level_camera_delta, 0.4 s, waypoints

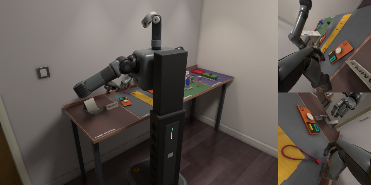R -152 753 1732, -23 95 19, -70 -3 -71, 11, tips 17 27 108, 26 66 109, 6 44 75, -13 40 66. L -239 686 1511, -11 95 29, -81 8 -58, 29, tips 17 -15 108, 27 -78 109, 6 -44 75, -13 -40 67. Base. Camera 793, -1 41 91, 100 1 0

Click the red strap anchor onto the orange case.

R495528500494500495499t501501500i500499500m500500500r500500500 L500500500500500500501t500500500i500500500m500500500r500500500
